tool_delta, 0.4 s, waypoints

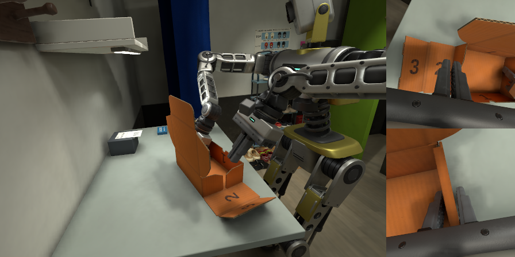R -45 390 686, -49 87 -6, -41 -16 90, 20. L 88 250 426, -52 85 4, -35 -26 90, 4. Base. Camera 412, -2 36 93, 100 7 0

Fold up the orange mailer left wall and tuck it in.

R496501509499503500498 L497404532500501496503 B500500500
